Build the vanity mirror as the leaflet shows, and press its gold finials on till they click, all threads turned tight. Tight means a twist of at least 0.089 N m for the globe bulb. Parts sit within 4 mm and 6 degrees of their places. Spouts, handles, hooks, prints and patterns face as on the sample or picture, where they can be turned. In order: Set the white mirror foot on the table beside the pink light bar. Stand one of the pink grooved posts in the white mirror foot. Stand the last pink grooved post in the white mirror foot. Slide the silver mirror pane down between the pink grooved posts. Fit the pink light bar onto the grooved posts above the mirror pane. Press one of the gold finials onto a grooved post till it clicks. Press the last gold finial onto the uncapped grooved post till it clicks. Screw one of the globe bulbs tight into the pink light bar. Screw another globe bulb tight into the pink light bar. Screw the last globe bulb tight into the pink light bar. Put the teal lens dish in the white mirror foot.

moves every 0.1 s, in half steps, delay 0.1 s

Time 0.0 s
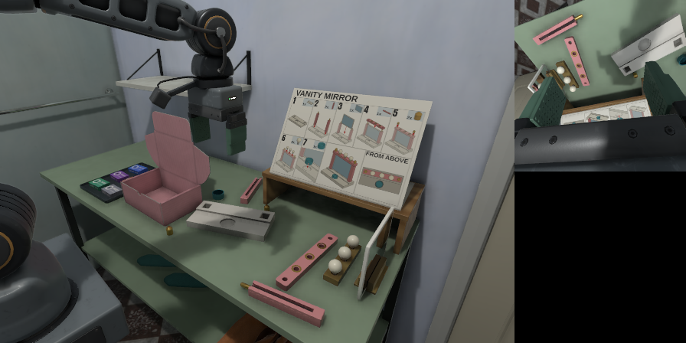C525 R480549384501600500428501569094e408486341

hold
R500496500
R500484500e500484500
R500466500e500466500
R500452500e500456500
R500448500e498456500
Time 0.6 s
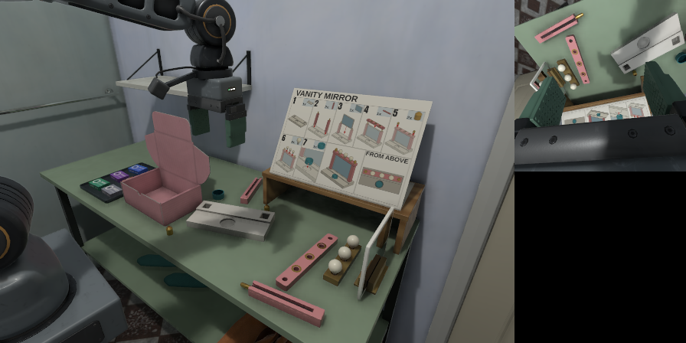C525 R480544384501600500428501569094e408482341

R500450500e500456500
R500456500e500456500
R500458500e500456500
R500458500e500458500
R500458500e500458500
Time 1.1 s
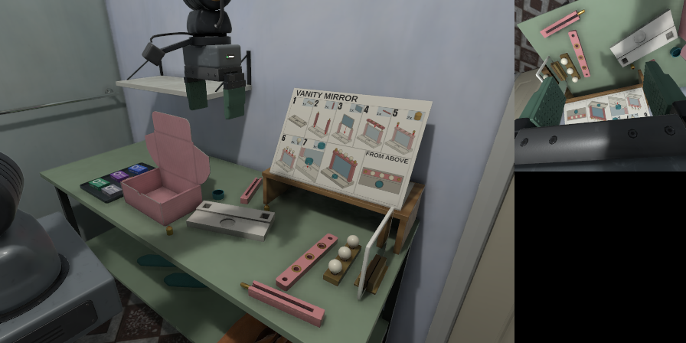C525 R480530384501600500428501569094e407468341

R500464500e502458500
R500478500e502464500
hold
hold
hold
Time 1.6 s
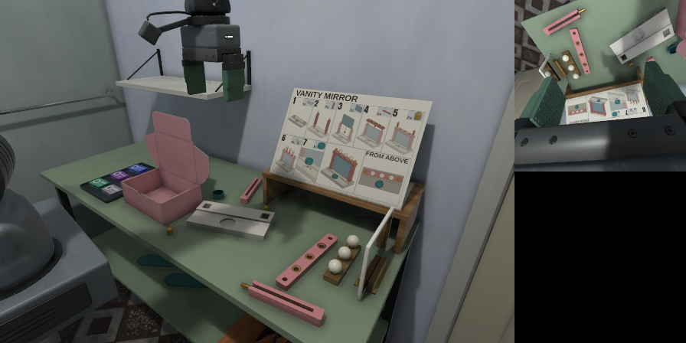C525 R480525384501600500428501569094e408462341

hold
hold
B500500503
B502500513
B505500530
R500500502 B507500547
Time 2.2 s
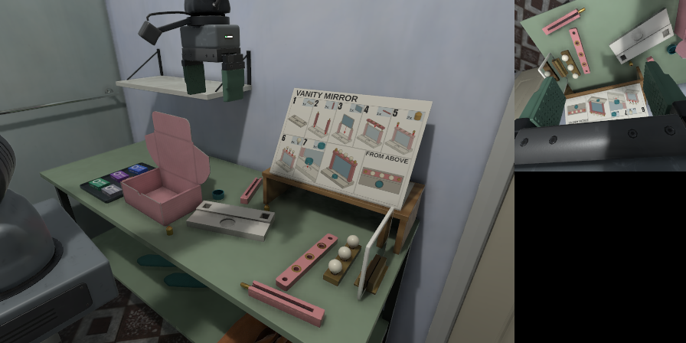C525 R480525385501600500427501568094e408462341

B508500559
B510501568
R499498502 B511501572
B511501572
B510501568
